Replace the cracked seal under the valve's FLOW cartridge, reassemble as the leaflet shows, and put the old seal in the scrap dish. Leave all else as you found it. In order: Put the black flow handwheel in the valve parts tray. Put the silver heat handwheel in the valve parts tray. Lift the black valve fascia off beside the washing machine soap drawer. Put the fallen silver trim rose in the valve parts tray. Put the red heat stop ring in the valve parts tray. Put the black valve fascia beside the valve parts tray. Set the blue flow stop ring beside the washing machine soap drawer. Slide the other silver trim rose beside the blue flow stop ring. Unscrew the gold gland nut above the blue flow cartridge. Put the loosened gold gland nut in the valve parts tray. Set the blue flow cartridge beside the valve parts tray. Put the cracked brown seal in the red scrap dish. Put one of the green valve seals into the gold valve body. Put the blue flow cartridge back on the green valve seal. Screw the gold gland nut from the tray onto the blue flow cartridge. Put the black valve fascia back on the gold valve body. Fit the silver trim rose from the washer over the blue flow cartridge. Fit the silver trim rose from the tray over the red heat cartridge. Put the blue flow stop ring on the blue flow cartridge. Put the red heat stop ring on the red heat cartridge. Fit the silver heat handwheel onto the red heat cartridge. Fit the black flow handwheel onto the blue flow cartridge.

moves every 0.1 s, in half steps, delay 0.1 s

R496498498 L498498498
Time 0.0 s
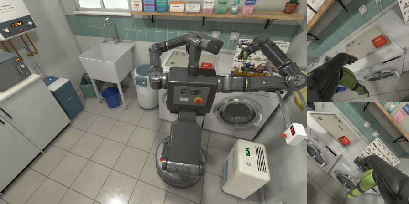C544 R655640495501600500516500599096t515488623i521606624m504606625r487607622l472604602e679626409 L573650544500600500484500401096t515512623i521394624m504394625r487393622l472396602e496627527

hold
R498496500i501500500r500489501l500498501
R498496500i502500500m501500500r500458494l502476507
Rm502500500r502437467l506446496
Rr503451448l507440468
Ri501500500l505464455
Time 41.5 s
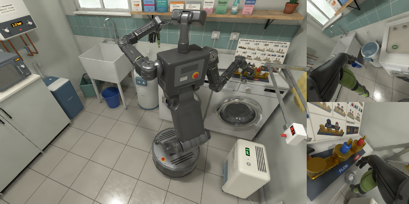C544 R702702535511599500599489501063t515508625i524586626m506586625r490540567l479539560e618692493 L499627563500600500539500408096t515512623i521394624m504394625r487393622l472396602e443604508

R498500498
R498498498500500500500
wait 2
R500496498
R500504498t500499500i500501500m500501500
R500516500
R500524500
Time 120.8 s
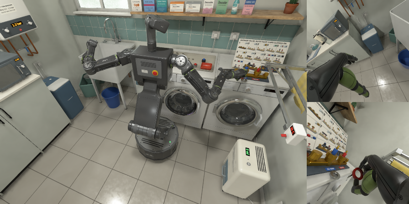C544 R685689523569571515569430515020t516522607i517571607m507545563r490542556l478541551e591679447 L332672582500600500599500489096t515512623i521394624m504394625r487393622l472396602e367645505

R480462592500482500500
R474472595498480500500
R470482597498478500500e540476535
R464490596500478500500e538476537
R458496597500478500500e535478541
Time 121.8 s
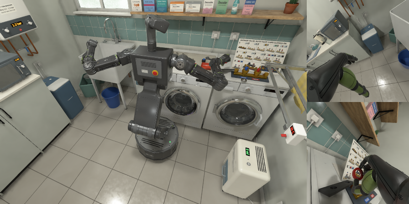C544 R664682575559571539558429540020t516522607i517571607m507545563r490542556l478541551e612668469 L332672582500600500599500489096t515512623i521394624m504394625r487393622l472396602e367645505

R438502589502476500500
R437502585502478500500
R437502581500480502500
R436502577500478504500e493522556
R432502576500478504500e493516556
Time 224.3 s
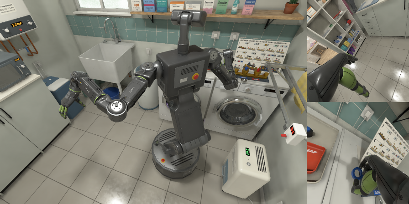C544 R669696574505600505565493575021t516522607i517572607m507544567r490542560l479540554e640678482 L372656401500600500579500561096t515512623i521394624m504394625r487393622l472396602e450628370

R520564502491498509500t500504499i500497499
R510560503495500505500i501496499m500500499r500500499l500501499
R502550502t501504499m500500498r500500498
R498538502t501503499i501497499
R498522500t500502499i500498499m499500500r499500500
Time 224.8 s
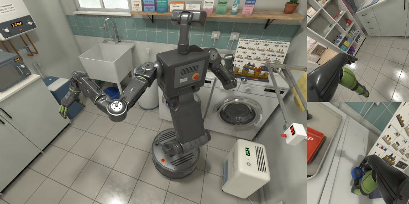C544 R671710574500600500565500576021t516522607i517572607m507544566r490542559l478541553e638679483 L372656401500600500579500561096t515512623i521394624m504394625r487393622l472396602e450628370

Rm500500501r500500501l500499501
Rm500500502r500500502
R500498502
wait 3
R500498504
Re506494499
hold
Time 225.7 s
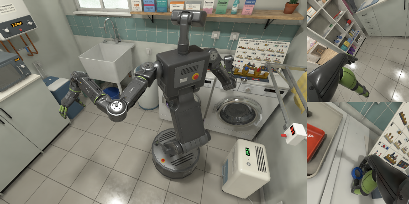C544 R671712574500600500565500576021t516522606i517572607m506544568r490542560l478540554e637680482 L372656401500600500579500561096t515512623i521394624m504394625r487393622l472396602e450628370

hold
hold
R500502500
R500504500
R500506502
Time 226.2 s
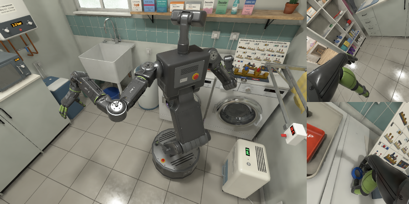C544 R671712574500600500565500576021t516522606i517572607m506544568r490542560l478540554e638679482 L372656401500600500579500561096t515512623i521394624m504394625r487393622l472396602e450628370

R500508502
R500508502
R498508502
R498508502
R500500502
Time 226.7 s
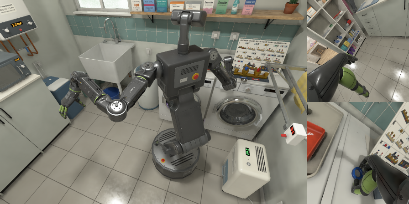C544 R671714574500600500565500576021t516522606i517572607m506544568r490542560l478540554e637680482 L372656401500600500579500561096t515512623i521394624m504394625r487393622l472396602e450628370

hold
hold
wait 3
Rt501502500
Rt500501500i500499500
R500498502t500499500i500501500
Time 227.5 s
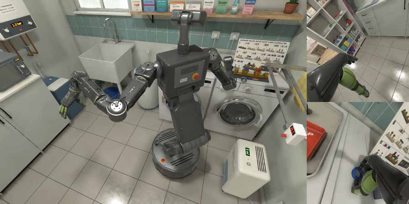C544 R671714574500600500565500576021t516522606i517572607m506544568r490542560l478540554e637680482 L372656401500600500579500561096t515512623i521394624m504394625r487393622l472396602e450628370

Rt500498500i500502500
Rt498496500i500504500
Rt499496500i499504500
Rt500496500m500500502r500500502l500500502
Rm500500504l500499503
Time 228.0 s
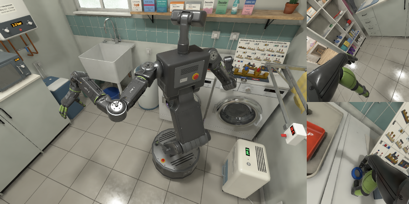C544 R671714574500600500565500576027t515518606i516576607m506544568r490542560l478540554e637680482 L372656401500600500579500561096t515512623i521394624m504394625r487393622l472396602e450628370

Rm500500505r500500502l501499504
Rm500500504r500500502
R500498502r500500502
R500484502r500500502l500500501
R500464502m500500501r500499501
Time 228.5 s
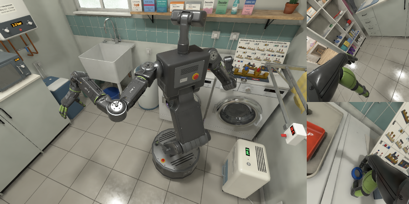C544 R671714574500600500565500576029t516516607i516577607m506544573r490542564l479539559e637680482 L372656401500600500579500561096t515512623i521394624m504394625r487393622l472396602e450628370

R499452492500506500500r500499501
R499450478498518500500r500499501
R496456465498528500500
R495460457500534500500
R496464455500536500500
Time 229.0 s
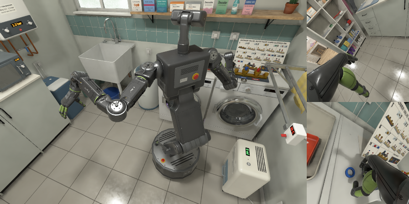C544 R671702569500600500574500567029t516516607i516577607m506544574r490540565l479539559e638679481 L372656401500600500579500561096t515512623i521394624m504394625r487393622l472396602e450628370

R498466455498536500500
R504470456498538502500
R511476457498538502500
R529484459498538500500e502498498
R545492465498536498500e506494499
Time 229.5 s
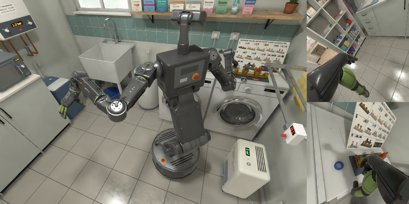C544 R671694557500600501593500537029t516516607i516577607m506544574r490540566l479539559e636681480 L372656401500600500579500561096t515512623i521394624m504394625r487393622l472396602e450628370

R557498467498536498500e507494505
R563500468498538498500e507494507
R567502468498538498500
R566502470498536498500
R562502470498534498500
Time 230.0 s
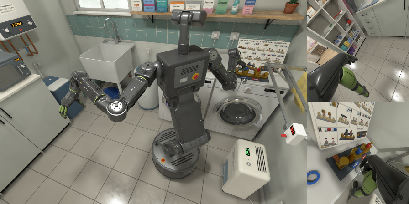C544 R689693546501600500600499499029t516516607i516577607m506544574r490540566l479539559e638679482 L372656401500600500579500561096t515512623i521394624m504394625r487393622l472396602e450628370

R560500471500534498500
R552500474500530498500
R536500482498522498500
R521500491498512498500
hold
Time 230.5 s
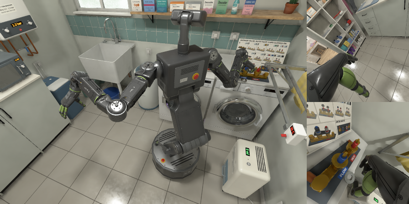C544 R702693539502600500597498474029t516516607i516577607m506544574r490540566l479539559e640677485 L372656401500600500579500561096t515512623i521394624m504394625r487393622l472396602e450628370

hold
hold
Rt500499502i500502503m500500501
Rt501495509i500508511m499501513
Rt502486515i503518516m498512534
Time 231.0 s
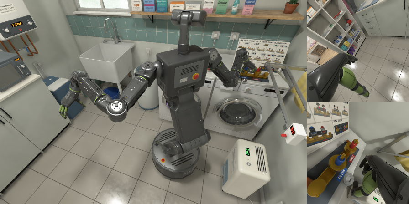C544 R703693538503600499596497473033t516514610i516581612m506543578r490540566l479539559e640677485 L372656401500600500579500561096t515512623i521394624m504394625r487393622l472396602e450628370

Rt501478513i504523512m499542546
Rt498478507i506514506m501554534
Rt500486501i505504501m502547513
Rt498495499i504502499m501525501
Ri502503499
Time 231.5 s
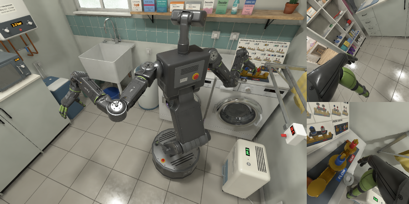C544 R703693538503600499596497473096t517488623i522602625m506601625r490540566l479539559e640677485 L372656401500600500579500561096t515512623i521394624m504394625r487393622l472396602e450628370

Rm500503500
Rt500499500
hold
hold
hold
R498516498t500511501i500485501m500489500
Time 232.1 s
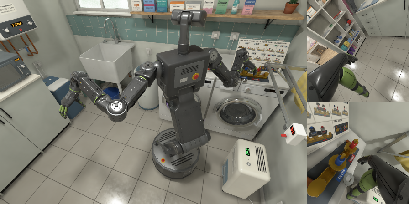C544 R703693538503600499596497473096t515487623i524606624m506606625r490540566l479539559e640677485 L372656401500600500579500561096t515512623i521394624m504394625r487393622l472396602e450628370

R499536494t500512501i500484501m500488500
R499550496t500514501i500487500m500488500e486514482
R498554500t500506500i500495500
R498550500t500506500m500495500
R498538502t500501500m500499500
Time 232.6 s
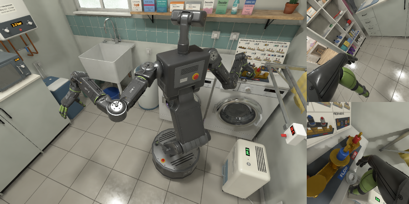C544 R703703537503600499596497473073t515502624i524589625m506592625r490540566l479539559e637680483 L372656401500600500579500561096t515512623i521394624m504394625r487393622l472396602e450628370

R498522502t500508500i500495500m500496500
Rt500502500i500499500
Rt500510500i500496500m500495500r500500499l500500499
Rt500498500i500502500m500499500r500500501l500500501
Rr500500501l500500501
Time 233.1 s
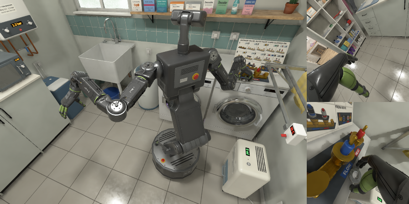C544 R703709537503600499596497473062t515509624i524585625m506587625r490540565l479539559e636681482 L372656401500600500579500561096t515512623i521394624m504394625r487393622l472396602e450628370

R500500502
hold
R500502502
hold
hold
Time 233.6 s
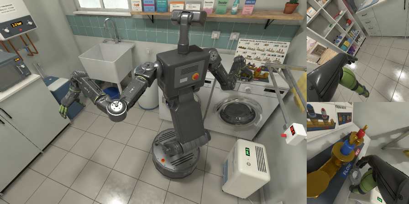C544 R703709537503600499596497473065t515506624i524587625m506587625r490540566l478539560e636681482 L372656401500600500579500561096t515512623i521394624m504394625r487393622l472396602e450628370

R500500502
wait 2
Rt500506500i500494500m500494500
Rt500512500i500488500m500488500
Rt500512500i500488500m500488500
Rt500510500i500495500m500495500
R500500502t500499500
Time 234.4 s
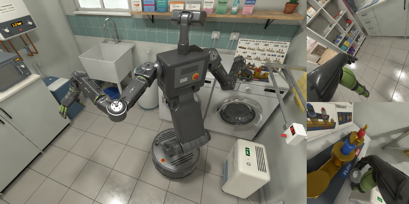C544 R703709537503600499596497473046t515515625i524577625m506577625r490540566l478539560e635681482 L372656401500600500579500561096t515512623i521394624m504394625r487393622l472396602e450628370

Rt500504499i500498499m500498499r500500498l501500498
R500502502r500500497
Rt500506499i500496499m500497499r500500497l501500497
Ri499497500r500500497
R500502500r500500497l500500497
Rr500500497
